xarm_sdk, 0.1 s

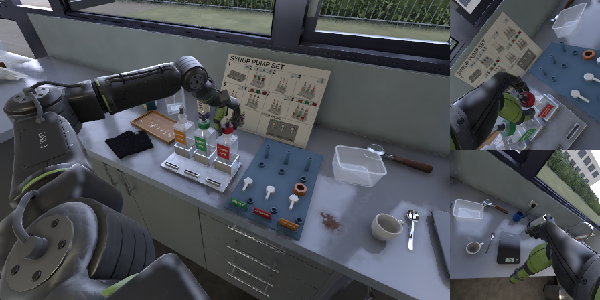R 584 -108 372, 0 0 -100, 100 0 0, 96, tips 15 -12 123, 21 106 124, 4 106 125, -13 107 122, -28 104 102. L 461 484 177, 0 1 -100, -100 0 0, 39, tips 16 -20 124, 24 -73 125, 6 -73 125, -10 -42 58, -22 -41 53. Base. Head 48 41. Camera 79 65 578, 50 56 -66, 74 -67 0
right.set_servo_cartesian([583.5, -108.1, 372.5, -179.9, 0.1, 90.0])
right.set_gripper_position(850)
right.move_thumb(15.0, -12.0, 123.1)
right.move_index(21.1, 105.6, 124.2)
right.move_middle(4.0, 106.3, 125.3)
right.move_ring(-12.5, 106.7, 121.6)
right.move_little(-28.1, 104.4, 102.2)
left.set_servo_cartesian([460.9, 483.6, 177.2, 179.8, 0.4, -90.0])
left.set_gripper_position(343)
left.move_thumb(16.3, -19.6, 124.3)
left.move_index(24.0, -73.4, 125.0)
left.move_middle(5.9, -73.4, 124.8)
left.move_ring(-10.0, -41.8, 57.7)
left.move_little(-22.0, -41.0, 52.6)
base.move(0.0, 0.0, 0.0)
head.move(48.1, 40.8)

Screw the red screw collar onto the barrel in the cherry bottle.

right.set_servo_cartesian([584.6, -107.8, 371.7, -179.9, 0.0, 90.0])
left.set_servo_cartesian([462.0, 483.2, 176.7, 179.7, 0.4, -68.0])
left.set_gripper_position(345)
left.move_thumb(15.5, -19.5, 124.3)
left.move_middle(5.9, -73.7, 124.8)
left.move_ring(-10.0, -40.8, 63.2)
left.move_little(-22.1, -40.0, 56.6)
base.move(0.0, 0.1, 0.0)
